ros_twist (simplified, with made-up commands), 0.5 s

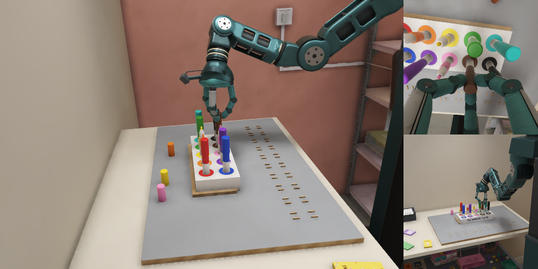R 586 -175 158, -1 -1 -100, -65 -76 2, 14, tips 0 -16 152, 13 7 152, -13 7 152. Camera 947 638 498, -32 -85 -41, -93 38 -6

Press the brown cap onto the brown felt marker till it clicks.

twist: {linear: {x: 0.000, y: 0.002, z: -0.015}, angular: {x: 0.00, y: 0.00, z: 0.00}}
gripper: {position: 0.016}
thumb: {thumb_x: 0.000, thumb_y: -0.039, thumb_z: 0.018}
index: {index_x: 0.045, index_y: 0.024, index_z: 0.027}
middle: {middle_x: -0.047, middle_y: 0.026, middle_z: 0.029}
